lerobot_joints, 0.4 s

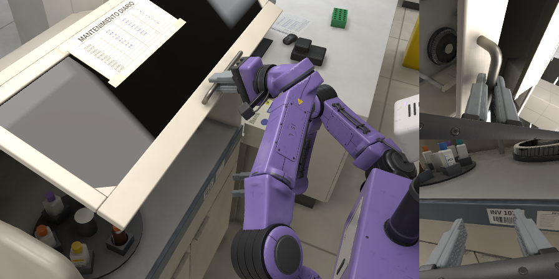R joints 105 34 -3 112 -80 96 140, 495 -297 26, 92 34 -20, 35 -94 0, 66. L joints 133 6 98 80 -78 -98 11, 520 -103 598, 88 -19 -43, 44 0 90, 12. Torso joints 833. Camera 252 587 1132, 27 -66 -70, -91 -42 5
{"right_j1.pos": 105.2, "right_j2.pos": 33.9, "right_j3.pos": -3.0, "right_j4.pos": 112.3, "right_j5.pos": -80.3, "right_j6.pos": 95.5, "right_j7.pos": 140.1, "right_grip.pos": 71, "left_j1.pos": 133.3, "left_j2.pos": 6.0, "left_j3.pos": 98.2, "left_j4.pos": 79.6, "left_j5.pos": -77.9, "left_j6.pos": -97.7, "left_j7.pos": 11.1, "left_grip.pos": 12, "t1.pos": 833.3}

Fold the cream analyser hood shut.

{"right_j1.pos": 105.1, "right_j2.pos": 33.8, "right_j3.pos": -2.9, "right_j4.pos": 112.3, "right_j5.pos": -80.1, "right_j6.pos": 95.4, "right_j7.pos": 140.1, "right_grip.pos": 71, "left_j1.pos": 130.6, "left_j2.pos": 10.7, "left_j3.pos": 90.7, "left_j4.pos": 102.8, "left_j5.pos": -86.0, "left_j6.pos": -97.4, "left_j7.pos": 30.0, "left_grip.pos": 0, "t1.pos": 833.5}
